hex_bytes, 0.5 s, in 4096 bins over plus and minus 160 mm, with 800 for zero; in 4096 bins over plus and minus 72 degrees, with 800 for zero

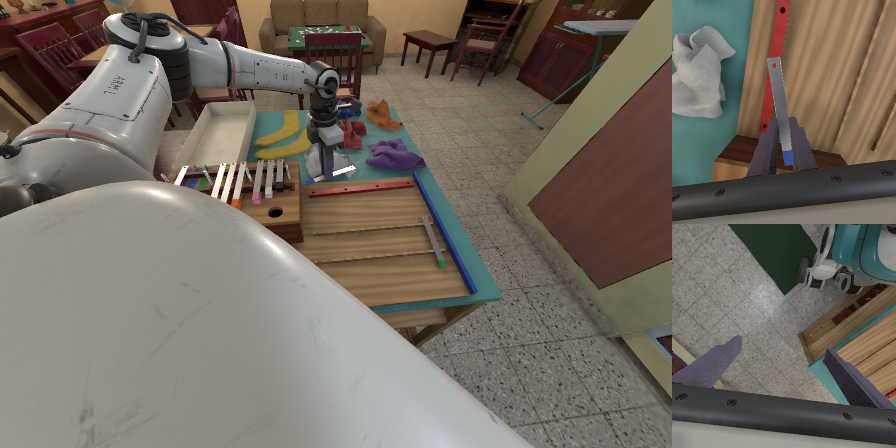R 393 89 -115, 0 100 0, -74 0 67, 128. L -28 449 556, 1 100 1, 45 1 -89, 17. Base. Head 42 52. Camera 585, 0 78 62, 100 0 0

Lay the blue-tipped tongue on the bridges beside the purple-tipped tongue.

8008008008008008000003896744308007F65FAFFF800800800800800
